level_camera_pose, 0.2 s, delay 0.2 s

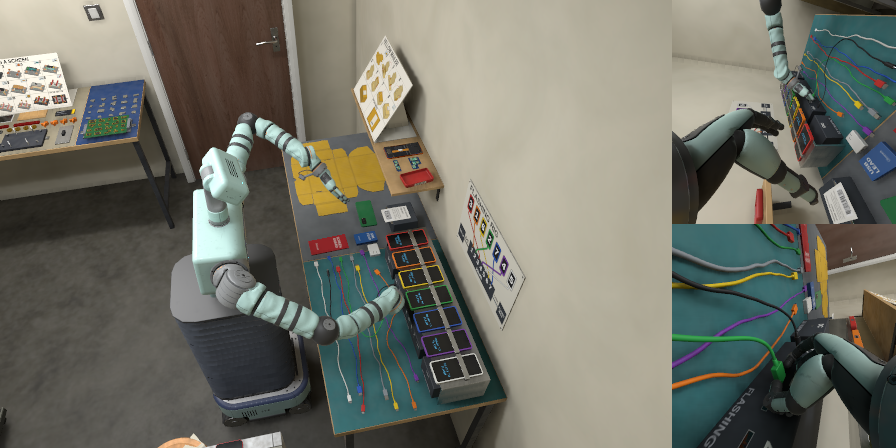R 194 1599 1029, 51 86 10, -27 5 96, 13, tips 15 21 90, 15 54 91, 5 38 53. L -27 1360 1371, 59 81 7, -36 17 92, 81, tips 13 10 103, 18 -89 104, 3 -90 105. Base. Camera 1635, -3 75 67, 100 3 0
R548900507551586510473505596013t500500500i500500500m500500500 L493840593559581507464517592081t500500500i500500500m500500500 B500500500

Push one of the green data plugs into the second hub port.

R548900507552585511474504596016t498497500i500501500m500501499 L493840593559581508464517592081
